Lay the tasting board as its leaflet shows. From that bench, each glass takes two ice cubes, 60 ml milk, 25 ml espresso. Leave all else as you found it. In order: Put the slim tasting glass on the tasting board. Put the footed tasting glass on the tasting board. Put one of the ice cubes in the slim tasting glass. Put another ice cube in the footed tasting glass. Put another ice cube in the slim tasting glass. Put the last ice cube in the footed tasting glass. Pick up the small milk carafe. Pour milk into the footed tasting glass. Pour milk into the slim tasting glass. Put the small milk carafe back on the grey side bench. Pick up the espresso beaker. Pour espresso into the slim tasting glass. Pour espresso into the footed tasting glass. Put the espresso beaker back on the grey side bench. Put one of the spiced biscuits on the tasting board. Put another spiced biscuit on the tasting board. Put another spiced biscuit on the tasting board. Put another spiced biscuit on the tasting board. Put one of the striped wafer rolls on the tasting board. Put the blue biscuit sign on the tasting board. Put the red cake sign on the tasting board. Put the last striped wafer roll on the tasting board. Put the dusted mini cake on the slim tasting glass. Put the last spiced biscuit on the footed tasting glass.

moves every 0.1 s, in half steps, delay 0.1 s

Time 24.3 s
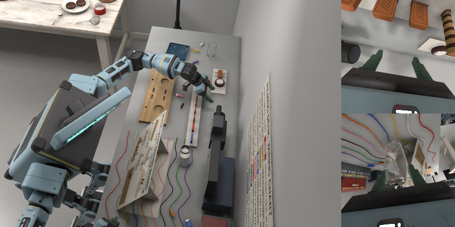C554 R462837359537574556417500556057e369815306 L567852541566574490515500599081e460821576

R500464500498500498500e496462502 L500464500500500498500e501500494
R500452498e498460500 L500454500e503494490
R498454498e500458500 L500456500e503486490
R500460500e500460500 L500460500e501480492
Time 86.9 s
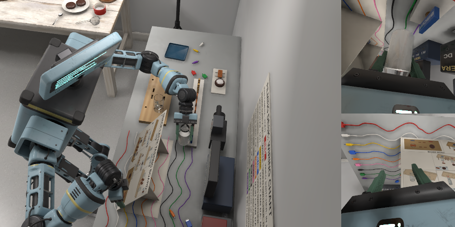C554 R461819380514599501489500599072e394794337 L525844467496567426600500494056e478814564

L477466600510504499500e478472576
L475474604524504499500e481462568
L473478608536504498500e484450557
L470486609547504497500e487446547
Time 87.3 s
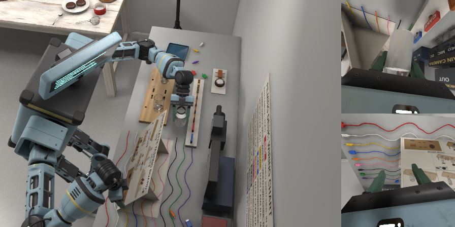C554 R461819380514599501489500599072e394793337 L520837489495576435600499491056e474807581

L472488614553504496500e488444539
L468494615557504496500e489450531
L466494613557504496500e485456531
L464500613555504496500e481466532
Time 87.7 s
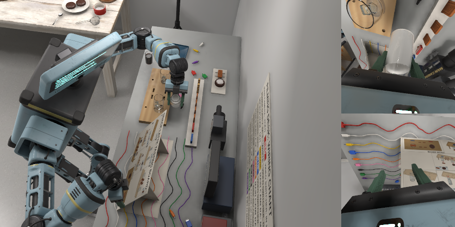C554 R461819380514599501489500599072e394793337 L514835513497595469599499489056e470796591

L462504613549504495500e474476535
L456512608543504494500e465486543
L453522600537502496500e461494544
L451538579526502497500e462502538
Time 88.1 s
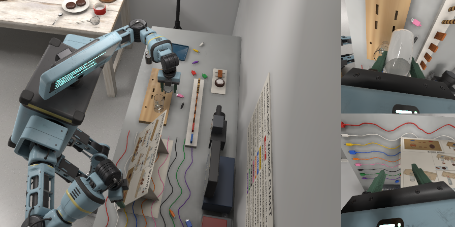C554 R461819380514599501489500599072e394793337 L505837537501600502599499486056e464791600

L456546556518502498500
L467544531512502499500
L479534510506500501500
L490516499
